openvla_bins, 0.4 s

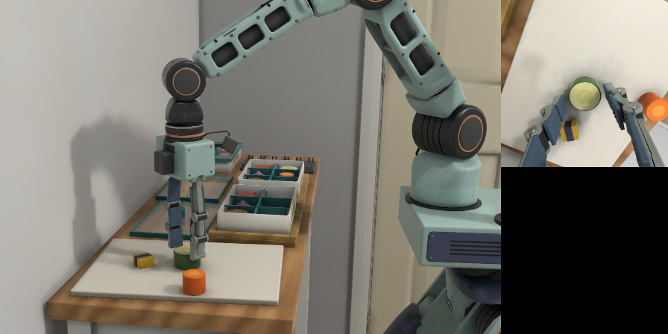R -112 129 1156, -1 97 24, 61 20 -77, 59. Base. Camera 459, 1 -97 -24

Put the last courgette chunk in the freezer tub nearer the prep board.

129 129 128 128 128 128 79 128 128 128
